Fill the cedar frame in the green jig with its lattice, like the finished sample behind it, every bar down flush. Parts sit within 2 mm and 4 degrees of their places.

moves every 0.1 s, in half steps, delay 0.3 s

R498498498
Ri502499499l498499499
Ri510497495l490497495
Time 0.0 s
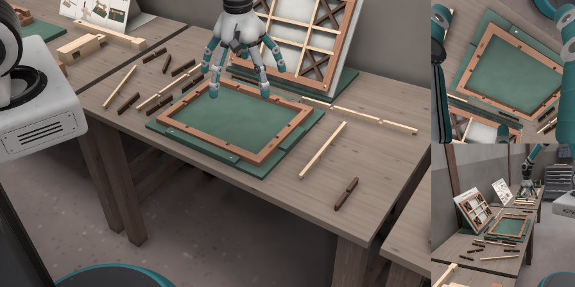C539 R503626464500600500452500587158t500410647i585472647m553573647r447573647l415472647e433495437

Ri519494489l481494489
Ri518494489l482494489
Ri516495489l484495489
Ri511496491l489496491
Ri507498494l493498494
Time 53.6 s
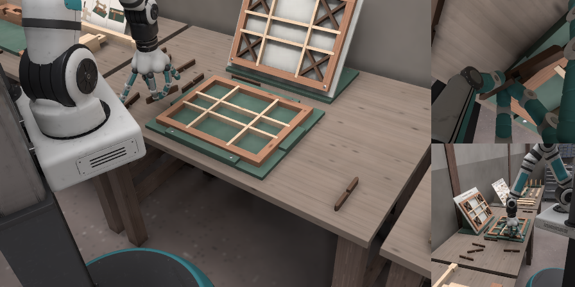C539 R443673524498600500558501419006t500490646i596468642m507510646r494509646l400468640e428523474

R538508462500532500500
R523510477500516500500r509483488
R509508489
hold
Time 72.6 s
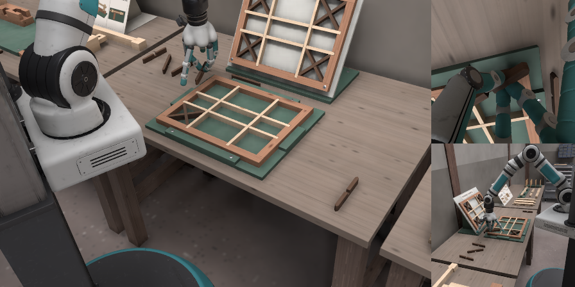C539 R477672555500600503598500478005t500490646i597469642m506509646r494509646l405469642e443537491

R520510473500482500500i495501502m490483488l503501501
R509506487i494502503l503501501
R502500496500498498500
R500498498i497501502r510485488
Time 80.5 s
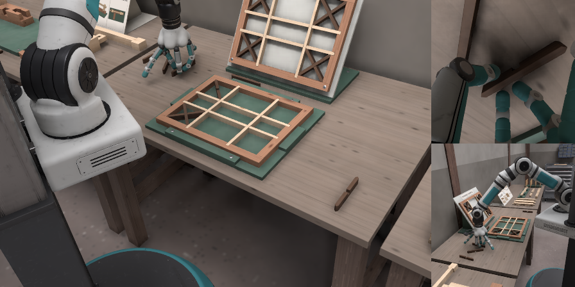C539 R453685582500600500573500432023t500480646i611464631m511516647r488515646l387463629e434553509

Rt500504500m497496500
Rt500505500m497495499r503496500
Rt500504500m497495499r503496500
Rt500504500m497496500r503496500
Rt500505500m497496500r503496500
Rt500499500m500501500r503496500
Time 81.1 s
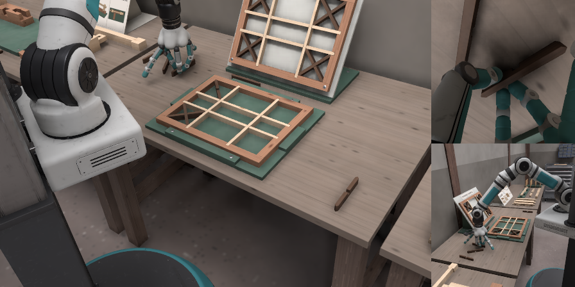C539 R453686582500600500573500432013t500486646i611464631m508511646r491512646l387463629e434553509

Rt500504497i501500499m497496497r503496497l501500501
Rt500513492i499500501m493490493r507490493l504501503
Rt500520487i496501504m489485488r510486488l506502505
Rt500521486i494502505m488484487r511485487l506502505
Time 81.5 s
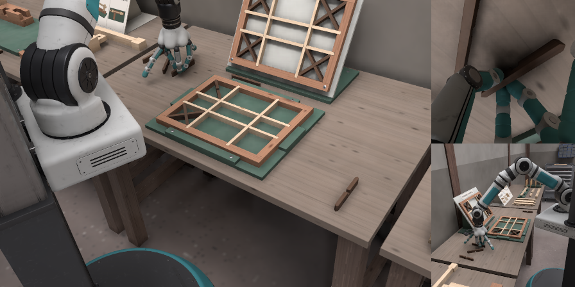C539 R453685582500600500573500432009t500487647i611464631m507510647r493510648l387463629e434553509

R500494498i493502506r511485488l506502505
R500484498i494502505m489485488l506502505
R500472498i494502504l506502504
R502456494500504500500i497501502l506502504
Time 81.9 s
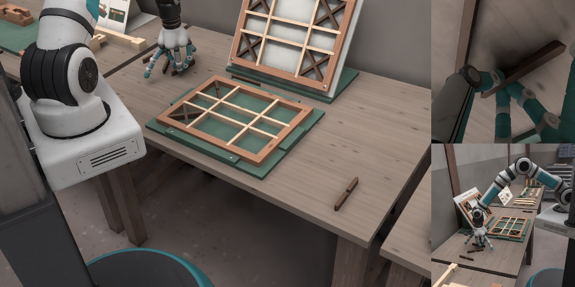C539 R453685582500600500573500432005t500489646i605466636m506508646r494508646l394465634e434553509

R509446483500508502500i498501502m489484488l506502504
R527448454500520502500t500519487i496502503l507502504
R546460425498532502500i497501502l507502504
R559476406498546502500i500500499l506502503
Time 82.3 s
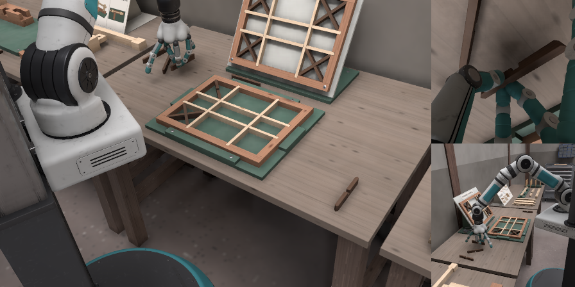C539 R454679581500600500572500430005t500489646i600467640m506508646r494508646l400467639e434550507

R562490402496556504500l505502503
R562498398496558504500
R562500400498554502500
R557500409498542502500
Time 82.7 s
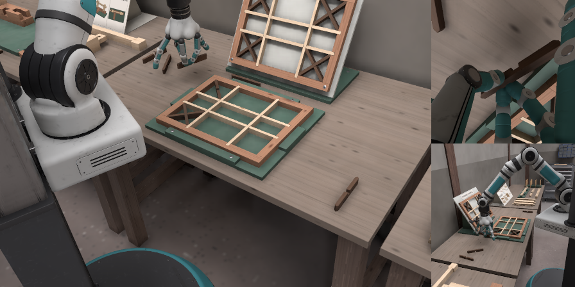C539 R465672563497600499545501411005t500489646i595469643m506508646r494508646l408470644e439539494

R548502423498528502500
R533506444498516500500
R520506467
R507504484500502500500
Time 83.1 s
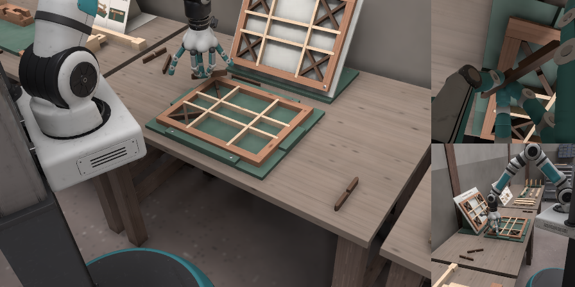C539 R476672545495600500517500401005t500489646i595469643m506508646r494508646l410471645e444535487

hold
hold
R500498498
R500500498
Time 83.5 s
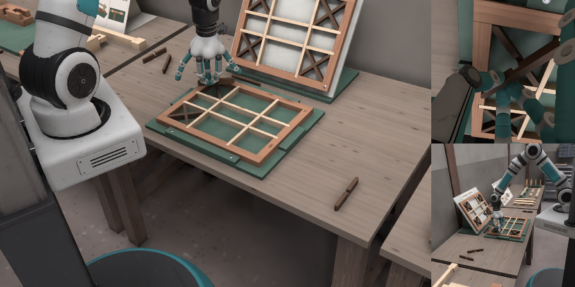C539 R480674539495600500512500401005t500489646i595469643m506508646r494508646l410471645e446534484

R502506498498502498500
R502512500496504498500
R500516500
R500514498m490483487l501500500
R504508498
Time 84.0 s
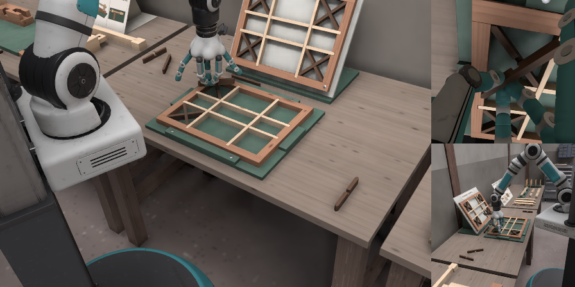C539 R480675539495600499511499401005t500489646i595469643m506508646r494508646l410471645e447534484

R506502498
R504502498500498496500
R500502498502498494500
R498502500502502494500
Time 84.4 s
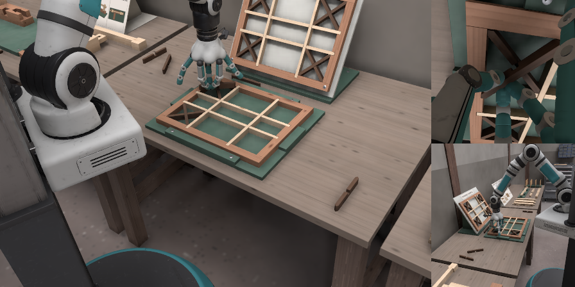C539 R481678539495600498510498401005t500489646i595469643m506508646r494508646l411471645e448536486

R498504498
R498508498500500496500
R498510498
R498512498502500496500
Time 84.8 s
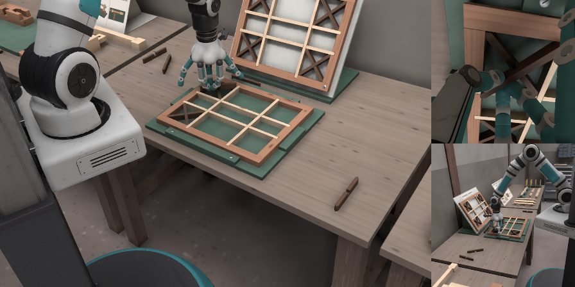C539 R481678539499600498510498401005t500489646i595469643m506508646r494508646l411471645e447536487

R498514498
R500510498
hold
R500506498
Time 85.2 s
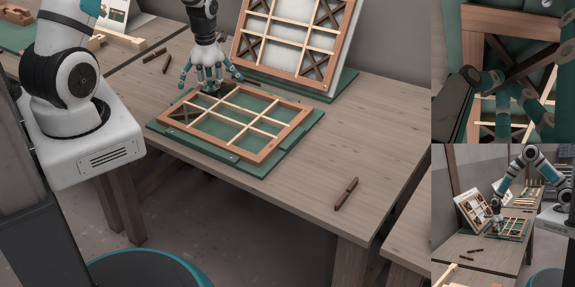C539 R481681539501600498510498400005t500489646i595469643m506508646r494508646l411471645e447537488

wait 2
R500498498
R500488498498500504500t500518489m491482487r510485489
R500476498498500506500
R498466498500500506500
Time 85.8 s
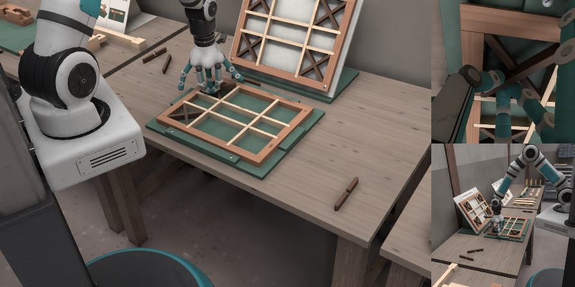C539 R481681539502600499509498400005t500489645i595469643m506508646r494508646l411471645e447537488

R498466496500498504500
R498474496500500504500t500520487m490483487r509486489
R500486498
R500494500500500502500
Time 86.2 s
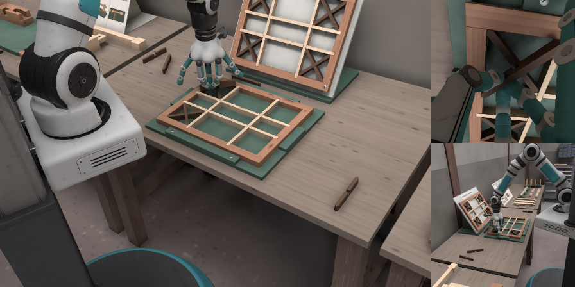C539 R480676540498600498510498400005t500488646i595469643m506507646r494508646l411471645e447536486

R500498498
hold
hold
hold
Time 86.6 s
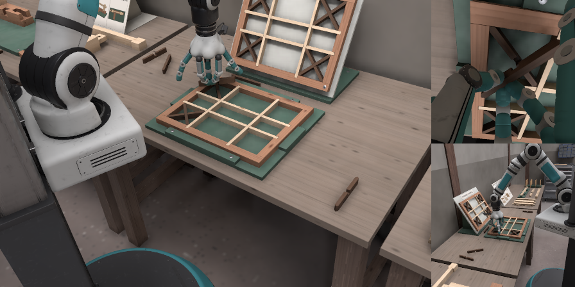C539 R480674540496600498510498401005t500488646i595469643m506507646r494508646l411471645e446534485

R498506496506502504500
R498514494510504507500
R502516494508504508500
R502512496
R502508498
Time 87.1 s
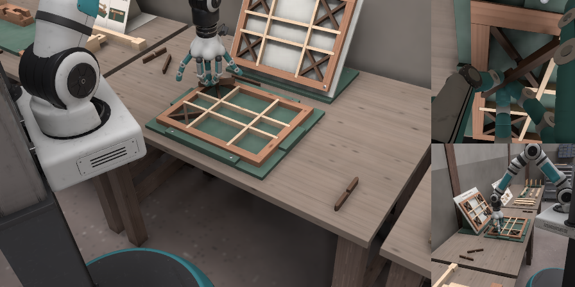C539 R480676539494600501508502400005t500488646i595469643m506507646r494508646l411471645e447535484

R504504498
R504502500502500496500
R500502500502500494500
R498502498502500494500
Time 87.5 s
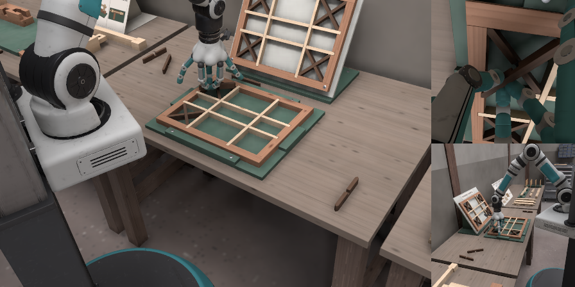C539 R480678539492600503507504400005t500488646i595469643m506507646r494508646l411471645e449536485

R498504496500498496500
R498506496500498496500
R496510496502500496500r508486490
R496514498502502496500
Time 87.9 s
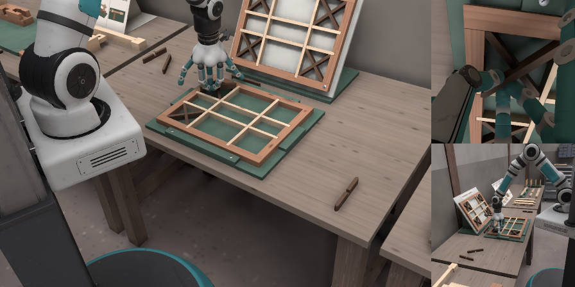C539 R481679539495600504508504400005t500488646i595469643m506507646r494508646l411471645e448536485

R498514498
R500508498500500498500
hold
hold
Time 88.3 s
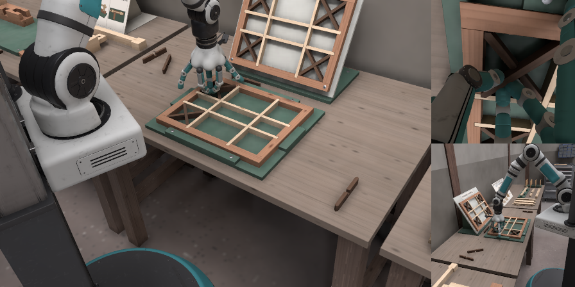C539 R480682539498600504508504400005t500488646i595469643m506507646r494508646l411471645e448537487

hold
Rt500511494i502499499m495491494r504493495
Rt500501500i501500500m500499500r500499500
Rt500499500m500501500r500501500
Rm500501500r500501500
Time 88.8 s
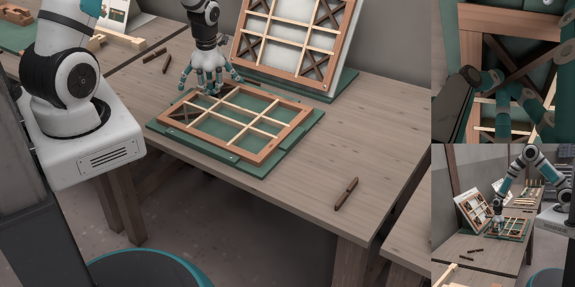C539 R481682539499600504508504400005t500488646i595469643m506507646r494508646l411471645e448537487

Rt500500499m500500499r499501499
Rt500500499i502499499m501501499l498500499
Rt500497499i504498497m502503500r497504500l496499498
Rt500497499m502503500r496505500
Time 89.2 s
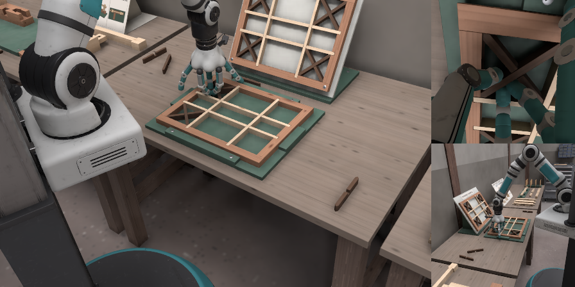C539 R481682539499600504508504400009t500486647i594470644m508509646r494509646l411471645e448537487

Ri503499498r496505501
Rt500500501r496505502
Rt500501501m501502501r496505503
Rt500501500m502502501r496506503
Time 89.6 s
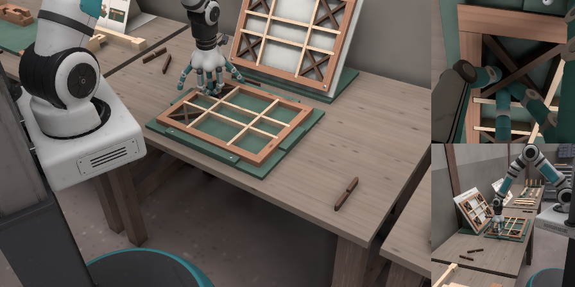C539 R481682539499600504508504400013t500483646i597468642m509511646r493510644l408470643e448537487

Rr495506504
hold
Rr495506504
R498494496t500497500i506498496m504504501r493509504l492497495
R498484496i509497493m505505501r492511504l489496493
R494472502500498500500i511497491m504505501r492511504l484495490
R489458513500496500500i507498494m500501500r493508503l488496492
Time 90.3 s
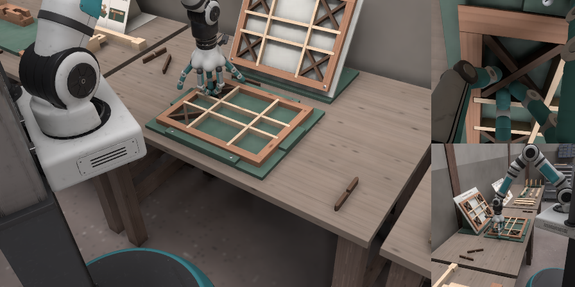C539 R481682539499600504508504400016t500483646i600468640m510513646r491512645l406470642e448537487

R478456533500492500500i506498495r499501500l492497493
R463466560500488500500r503496499l496499497
R451482579500482500500r504494498l496499497
R445492585500480500500i501500499
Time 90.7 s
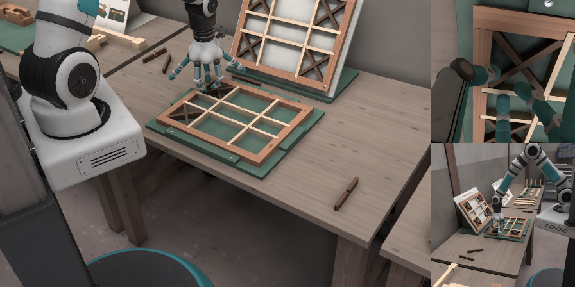C539 R478675542498600504511504401029t500481646i610464632m512516647r484522649l390464632e445534484

R445494585500476498500r502498499l499500499
R445496585500472498500l500500499
R443498585500468500500
R443498585498468500500l497499497
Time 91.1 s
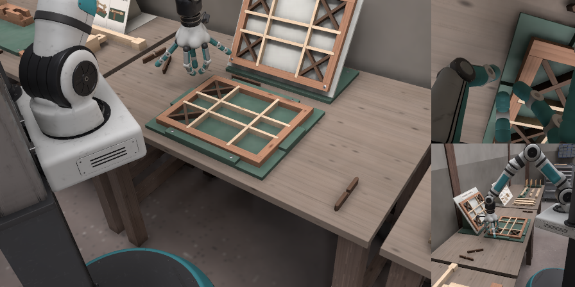C539 R469672558498600503523503403024t500481646i612464630m512516646r487517647l388464630e441536490

R445498585500468500500
R445498587500466498500l496499496
R445498585500468498500l497499497
R443498585500472500500
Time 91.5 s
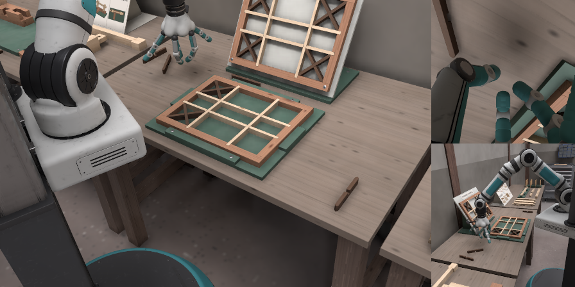C539 R455672579499600501547501412024t500481646i613464629m512516646r488516647l389464631e434545502

R443498585502476500500
R445500585502480500500
R449504579500484500500
R454512567500488500500
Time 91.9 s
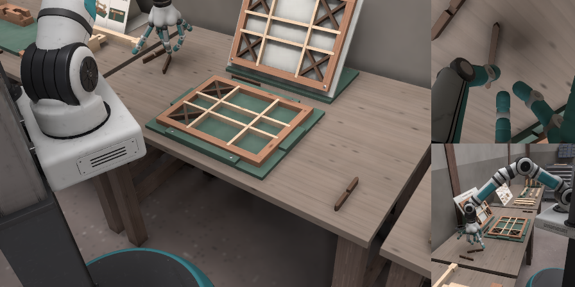C539 R445672596500600500564500423024t500481646i613464629m512516646r488516647l389464631e430553510

R467516548502492500500
R482516527
R493510510
R496504502
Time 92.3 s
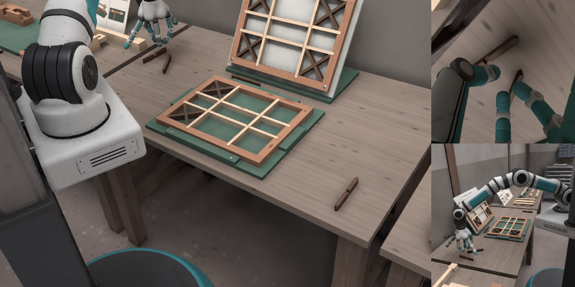C539 R434675613500600499572499431024t500481646i613464629m512516646r488516647l388464630e424571520

hold
hold
hold
R500512498
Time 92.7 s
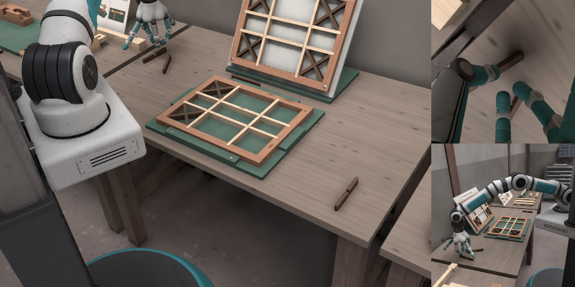C539 R433677615500600500572500431024t500481646i613464629m512516646r488516647l388464630e424574521

R500528498
R500536496
R500530498
R500522498
R500512498
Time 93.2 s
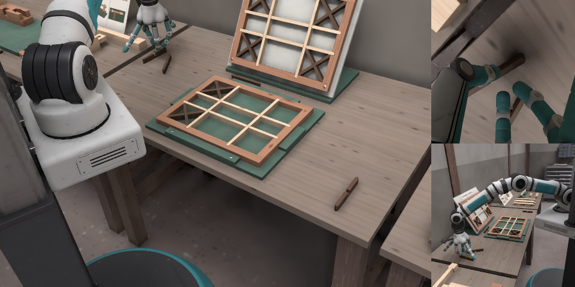C539 R433680615500600500572500431024t500481646i613464629m512516646r488516647l388464630e424576522

R500504496
hold
hold
hold
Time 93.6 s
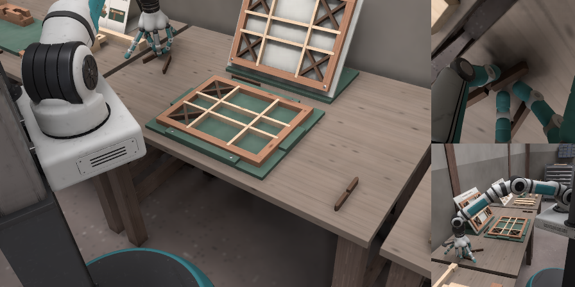C539 R433686615500600500572500431024t500481646i613464629m512516646r488516647l388464630e424579523

Rt500503500m498498500r502497500l499499499
Rt500504500m497496500r503495500
Rt500504500r503495500
Rt500504500m497496500r504495499l499500499
Rt500504500m497496500r504495499
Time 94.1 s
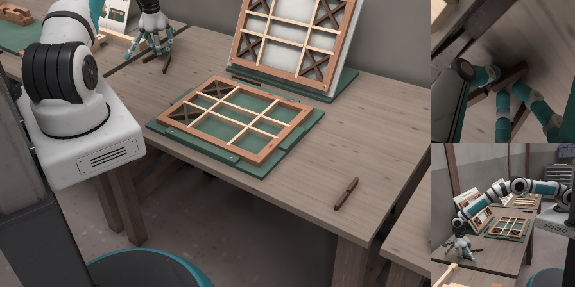C539 R433686615500600500572500431021t500483646i613464629m511515647r489515647l388464630e424579523

Rt500504500m497496500r503496500
Rt500501500m497496500r500499500
Rt500501499m499499499r501498499
Rt500509495i497500502m495493495r505493495l500500499
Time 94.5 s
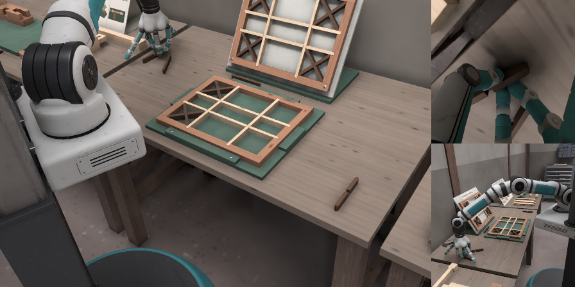C539 R433686615500600500572500431010t500487647i613464629m508511647r493510647l389464630e424579523

Rt500517489i494502505m491488490r510487490l503501502
Rt500521486i494502505m489485488r512484487l505502505
Ri494502505l505502504
R498490498i494502505l504501503
R498480498i494502504l504501503
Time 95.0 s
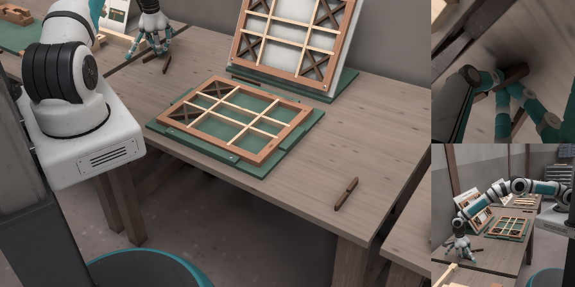C539 R433686615500600500572500431006t500489646i610464632m507509646r494509646l392465633e424579523

R502464496i494502504l505502504
R506450492i494502504l504501502
R519446475500504500500i493502504l501500501
R539452450500506500500i493502504
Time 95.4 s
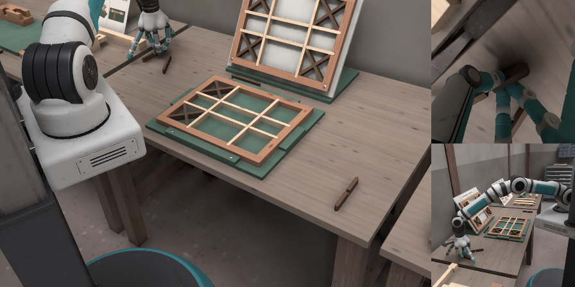C539 R433684615500600500572500431005t500489646i603467638m506509646r494509646l398467638e424578523

R556466427500508500500i493502504
R561480412500510498500
R561492406500512498500
R556496405500512500500
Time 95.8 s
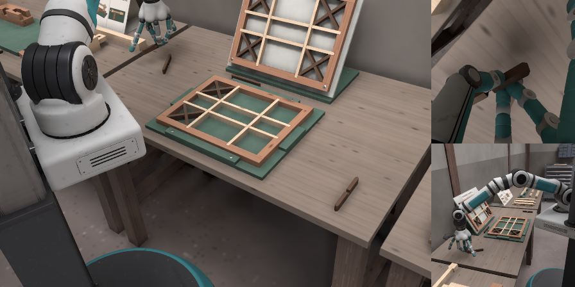C539 R437674610500600500571500429005t500489646i595469642m506509646r494509646l402468642e426567518

R556498403500512500500
R554498401500514498500
R554498401500516498500
R554496403500518498500
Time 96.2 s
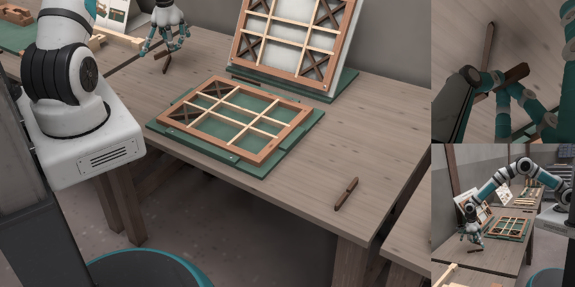C539 R450672591501600501565500424005t500489646i590471645m506509646r494509646l402468641e432551508

R559496406500520498500
R561498408500520498500
R565498410500520498500
R569498412500520498500
